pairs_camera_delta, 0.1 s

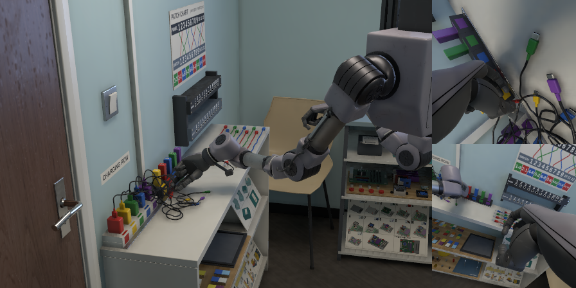R 361 -46 1971, -34 93 13, -89 -36 29, 9, tips 16 29 109, 22 63 110, 5 43 74, -11 40 66, -27 38 60. L -133 146 1810, -69 62 -37, 41 -8 -91, 22, tips 21 -28 125, 22 -66 125, 5 -66 125, -11 -33 67, -26 -32 61. Base. Camera 785, -3 -94 -34

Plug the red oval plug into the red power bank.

R: position x=+0 y=+0 z=+0 grip=+1 thumb thumb_x=+0 thumb_y=+0 thumb_z=+0 index index_x=+0 index_y=+0 index_z=+0 middle middle_x=+0 middle_y=+0 middle_z=+0 ring ring_x=+0 ring_y=+0 ring_z=+0 little little_x=+0 little_y=+0 little_z=+0 | L: position x=-4 y=+7 z=-7 rotation rx=+1.2 ry=+5.8 rz=+2.7 grip=+1 thumb thumb_x=+0 thumb_y=+0 thumb_z=+0 index index_x=+0 index_y=+0 index_z=+0 middle middle_x=+0 middle_y=+0 middle_z=+0 ring ring_x=+0 ring_y=+0 ring_z=+0 little little_x=+0 little_y=-1 little_z=+0 | base forward=+0 left=+0 turn_left=+0.0
